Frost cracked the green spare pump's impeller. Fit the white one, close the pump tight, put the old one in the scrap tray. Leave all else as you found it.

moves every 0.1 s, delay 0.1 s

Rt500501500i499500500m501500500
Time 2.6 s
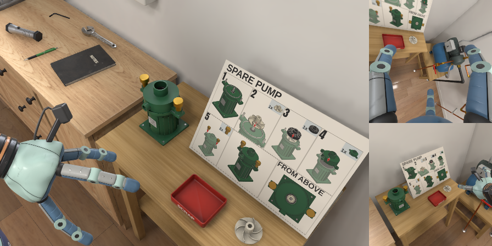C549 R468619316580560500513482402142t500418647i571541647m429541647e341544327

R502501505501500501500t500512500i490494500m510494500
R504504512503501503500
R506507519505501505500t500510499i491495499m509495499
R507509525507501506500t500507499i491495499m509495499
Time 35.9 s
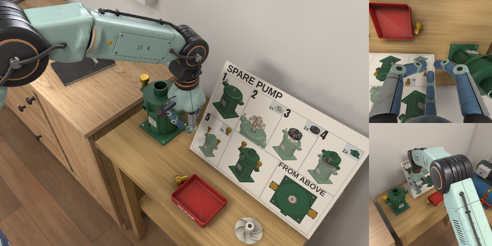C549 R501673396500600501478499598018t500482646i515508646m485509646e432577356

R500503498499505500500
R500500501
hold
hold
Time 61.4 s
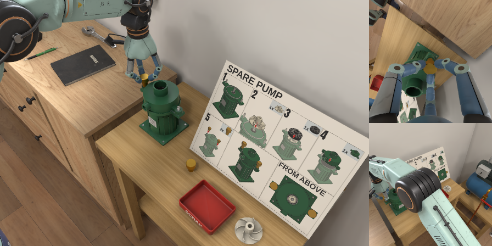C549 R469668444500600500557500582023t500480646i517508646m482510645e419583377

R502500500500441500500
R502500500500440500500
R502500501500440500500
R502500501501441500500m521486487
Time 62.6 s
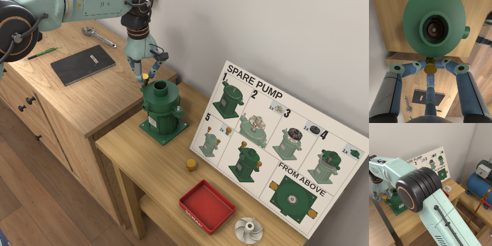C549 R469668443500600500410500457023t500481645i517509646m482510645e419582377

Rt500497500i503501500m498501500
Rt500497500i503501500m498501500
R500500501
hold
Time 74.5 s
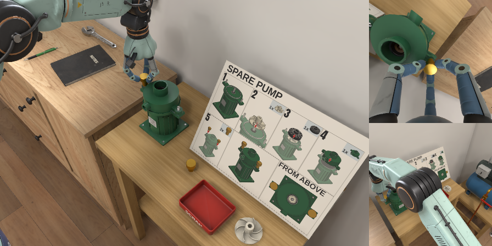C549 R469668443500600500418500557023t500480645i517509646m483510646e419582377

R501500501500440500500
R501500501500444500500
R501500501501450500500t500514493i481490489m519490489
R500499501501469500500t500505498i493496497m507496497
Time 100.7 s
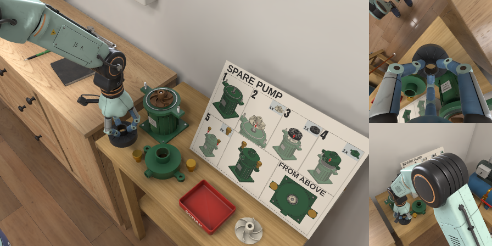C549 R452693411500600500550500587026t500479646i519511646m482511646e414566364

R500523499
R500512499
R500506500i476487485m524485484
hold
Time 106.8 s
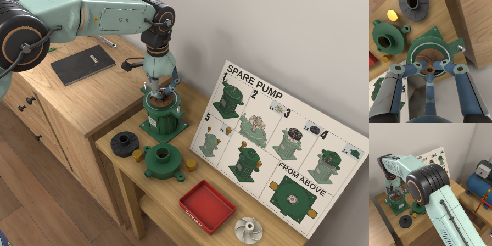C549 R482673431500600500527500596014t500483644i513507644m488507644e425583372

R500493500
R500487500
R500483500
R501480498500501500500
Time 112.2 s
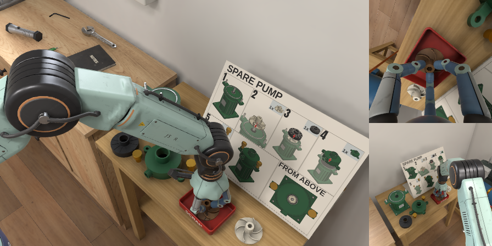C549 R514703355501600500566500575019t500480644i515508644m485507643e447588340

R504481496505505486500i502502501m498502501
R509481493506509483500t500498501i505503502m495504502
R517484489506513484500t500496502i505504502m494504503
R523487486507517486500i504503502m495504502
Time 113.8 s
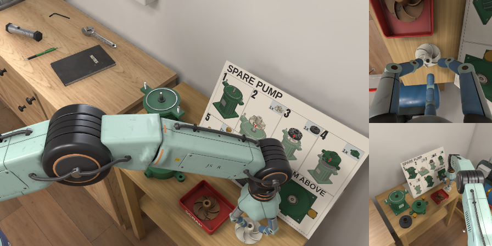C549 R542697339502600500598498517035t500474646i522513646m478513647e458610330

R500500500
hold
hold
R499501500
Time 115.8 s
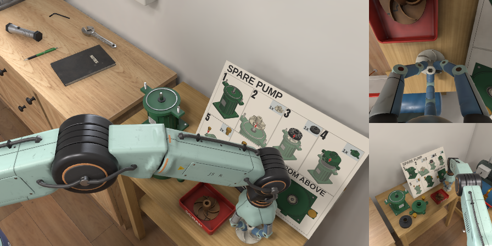C549 R541704339500600500598500518013t500486646i512507645m487508645e459613330

R495478507500496500500
R490469515500492500500
R483467527500488500500
R476470537500486501500
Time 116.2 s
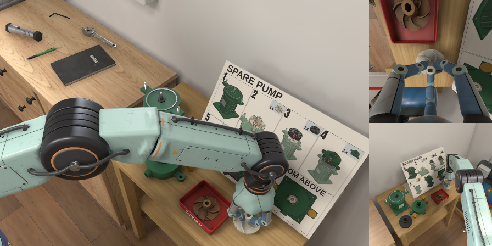C549 R538694344501600500597499526013t500486646i512507645m487508645e457606332

R472473543500485501500
R470475546500484501500
R470476547500484501500
R470476547500484500500
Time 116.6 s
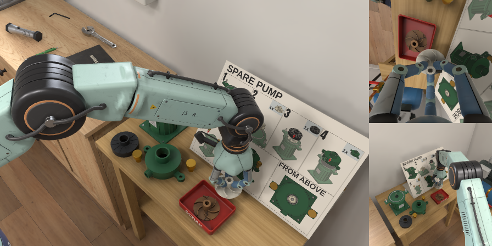C549 R525683363500600500588500548013t500486646i512507645m487508645e448591340

R470476547500484500500
R470476547500484501500
R470477547500484501500
R469477547500484501500
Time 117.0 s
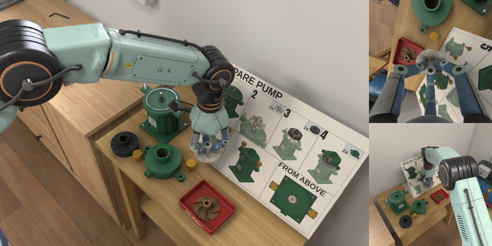C549 R512672383500600500574500567013t500486646i512507645m487508645e439581349

R470477547501484501500
R470479548501484501500
R469483549500484500500
R468486549500484500500
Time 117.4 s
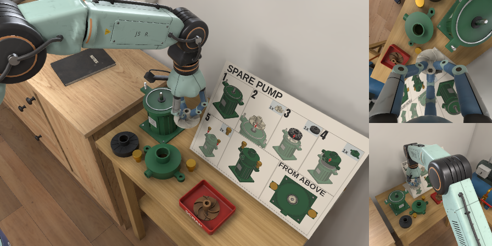C549 R499663404500600500555500583013t500486646i512507645m487508645e431576357

R469491549500484501500
R470497547501484501500
R475505539501487500500
R482510528500491500500
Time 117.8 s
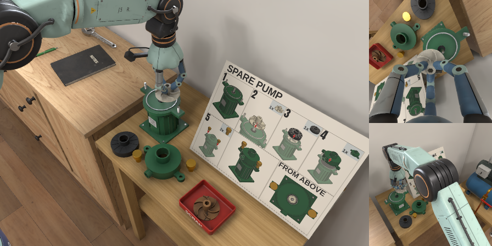C549 R486660425500600500534500594013t500486646i512507645m487508645e425578366

R490511515500494500500
R497510505
R500505500
R500502500
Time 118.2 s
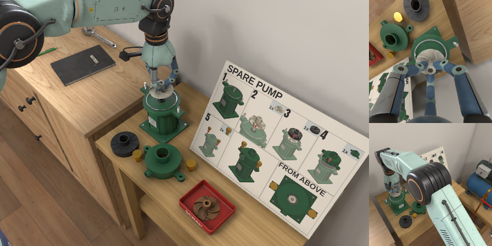C549 R482665431500600499527500596013t500486646i512507645m487508645e424580371

hold
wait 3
R500502499
R500504499500499500500
R500507500
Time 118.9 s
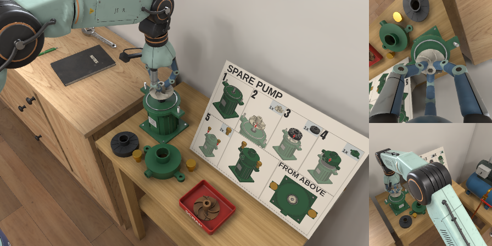C549 R482665431500600500527500596013t500486646i512507645m487508645e424581371

R499509500
R499511500
R500512500
R501512500
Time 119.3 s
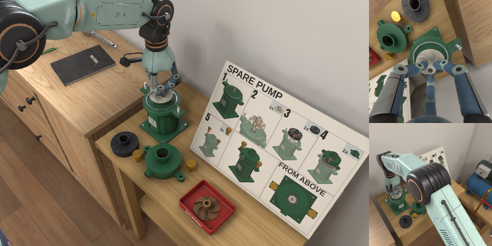C549 R482669430500600500527500596013t500486646i512507645m487508645e424581371

R501510500
R500507501
R500505501
hold
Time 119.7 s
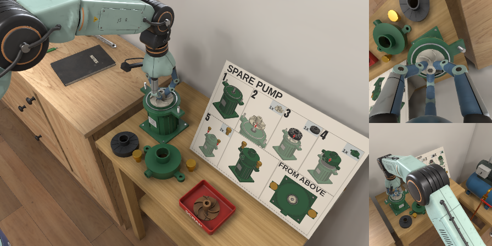C549 R482673430500600500527500596013t500486646i512507645m487508645e425583372

hold
R501501500t500516491i480488487m519489488
R501500500t500506498i493496497m507496497
Rt500499500i501500500m499500500
Rt500497500i502501500m497502500
Rt500495500i504502500m496502500
Rt500492500i506504500m493504500
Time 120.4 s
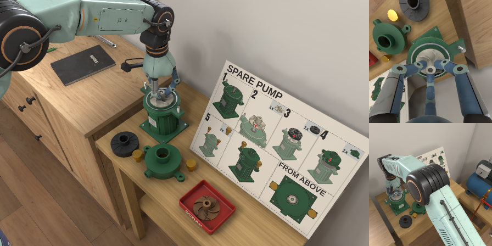C549 R482673431500600500527500596018t500483646i515508646m485509645e425583372

Ri506504500m495503501
hold
R500498500i502501501
R500495500
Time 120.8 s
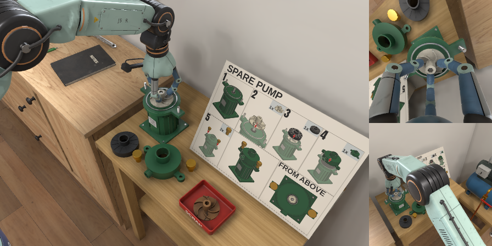C549 R482673430500600500527500596032t500475646i521512646m480512646e425583372

R499490500501500499500
R497483498504501496500
R492478495507502494500t500499500i501501499m498501500
R484477489510503492500i501501499
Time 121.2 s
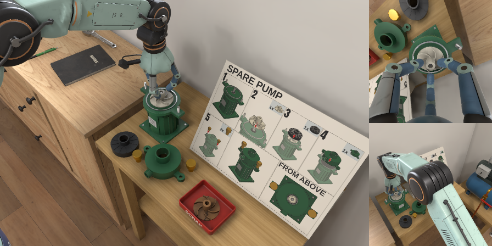C549 R482668430504600504528495596032t500475646i521512647m479512646e423579370

R474482482511504490500t500498500i502501500m497501500
R465491476511505491500m498501500
R460501473510506493500t500497500i503501500m498502500
R462513474508507497500i502501500m498501500
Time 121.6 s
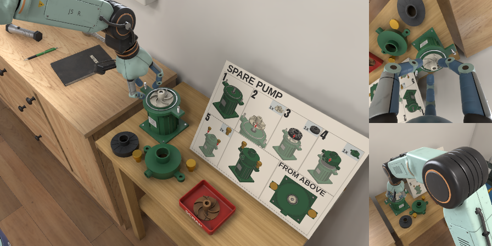C549 R470662422519596519532476592037t500473646i523513646m477513646e410560357

R467524477505506500500t500497500i503502500m497502500
R472535480501506503500m498501500
R477542484497506505500t500497500i502502500m498501500
R484544490494506508500
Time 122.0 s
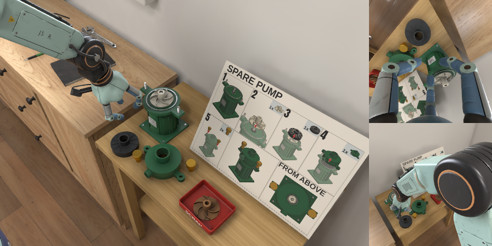C549 R456674413520595523540471587044t500470646i526515646m474515646e403553351

R490543494491505510500i501501500m499501500
R496537497489504510500
R500530500489502510500i501500500
R501519501491501509500
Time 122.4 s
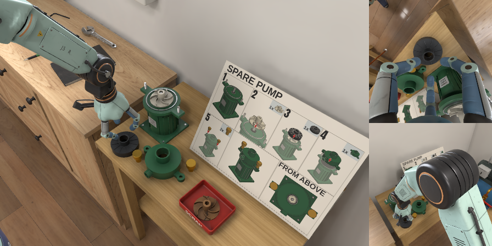C549 R452691411508599508549489586047t500468646i527516646m473516647e411562360

R501510500493500507500
R500504500
hold
hold
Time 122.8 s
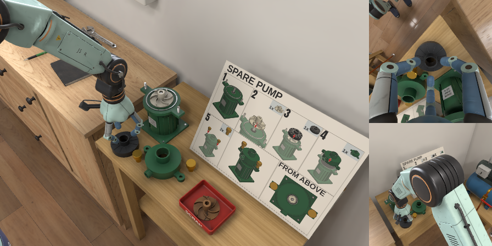C549 R452695411500600500550500587047t500468646i528516646m473516647e416569365

hold
R500503500t500501500i498499499m502498499
R500508500t500506498i492495497m508495497
R500513501t500503499i496498499m504497499
R501515501t500508498i489494497m511494497
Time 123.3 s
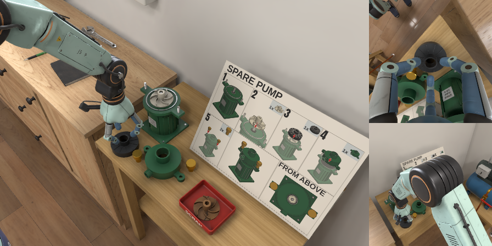C549 R452697411500600500550500587042t500470646i525514645m475514645e416569366

R500512500t500507502i499500502m501500502
R500508500i500500502m501500502
Rt500499501i500500501m500500501
R500502500t500506496i487492494m513492494
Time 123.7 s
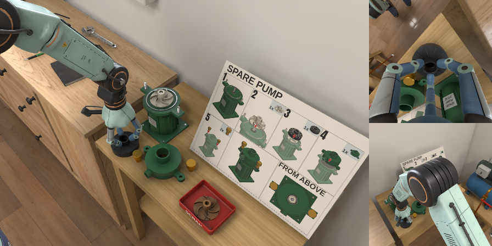C549 R452702411500600500550500587031t500477647i521512646m480512646e418572368

Rt500514492i478487488m523487486
Rt500517491i477487486m523487486
hold
hold
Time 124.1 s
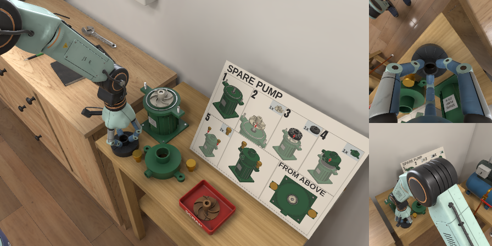C549 R452702411500600500550500587027t500478645i519510645m482510645e418573368

R500494500
R500486500
R500473501
R501460501499500500500
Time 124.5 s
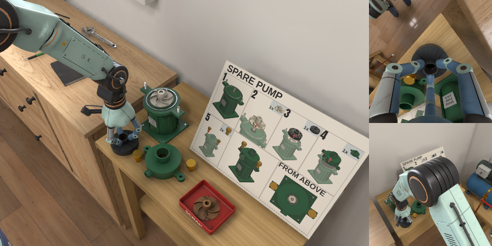C549 R452699411500600501550500587026t500478645i519510645m482510645e417571367

R505449503
R509444506
R515444510
R521447514
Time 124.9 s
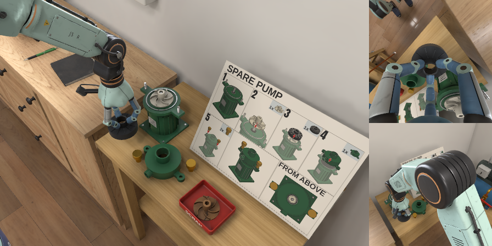C549 R454679412500600500550500587026t500478645i519510645m482510645e411562360

R529455520
R536467524
R542482529
R544496530
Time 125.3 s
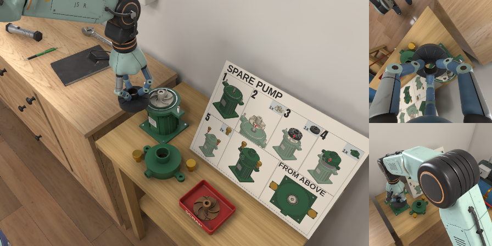C549 R466659420500600500550500587026t500478645i519510645m482510645e413563361

R536509524
R525517516
R513517509
R504513503
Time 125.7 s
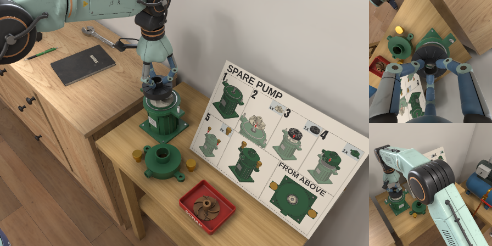C549 R481660430499600499550501587026t500478645i519510645m482510645e423578370

hold
R500502500
hold
hold
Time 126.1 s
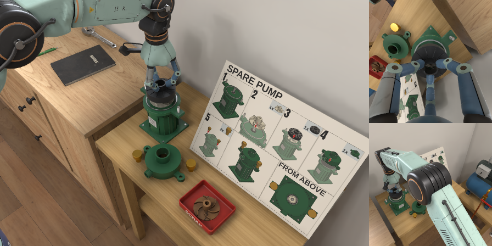C549 R482664431500600500550500587026t500478645i519510645m482510645e424580371

R500502500
R500505500
R500509501
R500511501
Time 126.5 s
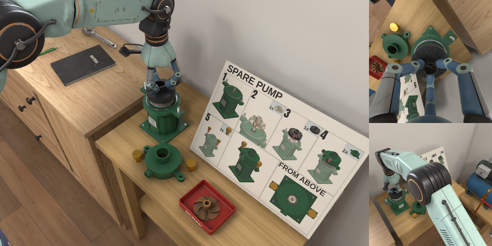C549 R482665431500600500550500587026t500478645i519510645m482510645e424581371

R500512500
R500511499
R500508500
R500505500
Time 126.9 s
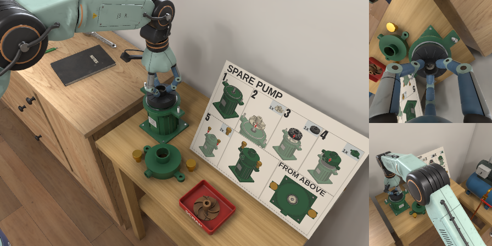C549 R482670431500600500550500587026t500478645i519510645m482510645e425582372

R500502500
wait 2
Rt500508497i488494495m511494495
R500500500t500501500i499500500m501500500
Rt500498500i502501500m498501500
Rt500496500i503502500m497502500
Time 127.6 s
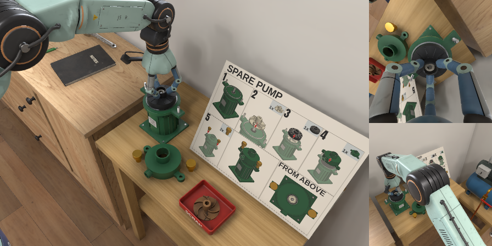C549 R482671431500600500550500587029t500476646i520511645m481510645e425583372

hold
Ri502501500
R500499500t500499500i503502500m497502500
R500496500t500498501i503502501m496503501
R500492500501500499500t500497501i503502501
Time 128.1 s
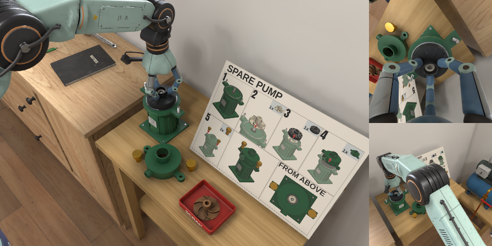C549 R482671431500600500550500587036t500473645i523512645m478512645e425583372

R500487497504500496500i502502501
R500482492507500493500t500497501i503502501m498502501
R500481481510500490500t500498500
R499483470512500487500t500497500i503502500m497502500
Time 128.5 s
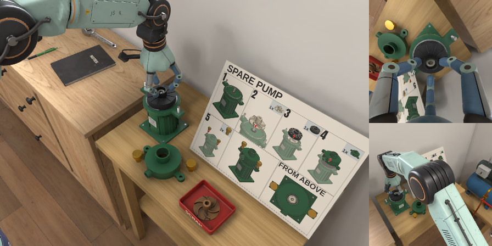C549 R483666430506600505550493587043t500470647i526515646m474515646e422576368

R499490459511500486500t500498500
R499496453509500487500t500498500i502501500m497501500
R500505454506500490500
R501514456503500493500t500497500i502501500m498501500
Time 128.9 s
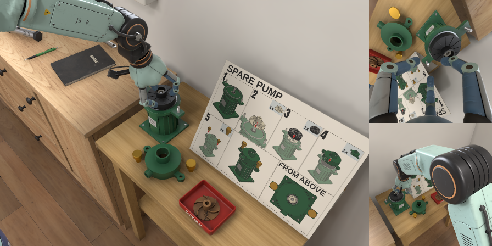C549 R483661414525594521546469584050t500467647i529517646m472517646e412558351

R501525461499501498500t500498500
R501533468495501503500t500498500i502502500m498501500
R502539478492500508500
R502541486491500511500t500499500i502501500m498501500
